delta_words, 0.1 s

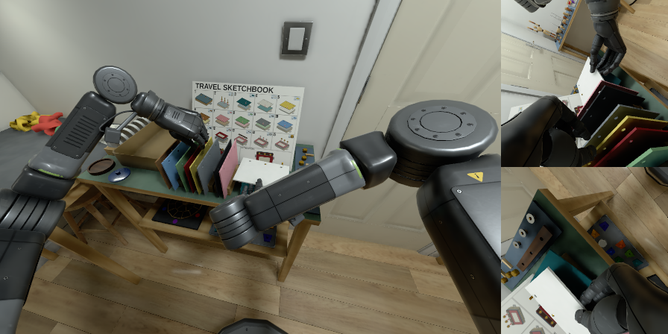R 25 377 328, 13 7 99, 12 99 -9, 0, tips 13 40 124, 18 54 125, 3 52 125, -12 48 120, -27 50 109. L -162 295 413, 9 91 41, -98 0 21, 1, tips 15 -35 125, 16 -58 126, 7 -44 74, -10 -41 66, -22 -39 60. Base. Head 4 33. Camera 1259, -1 68 73, 100 1 0

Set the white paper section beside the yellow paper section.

R right 1 up 5 tipnear 1 tipright 1t503528486i502483493m501495498r501496498l500501500 L right 0 open 1t500499500i500500500m500500500l500500500 B500500500
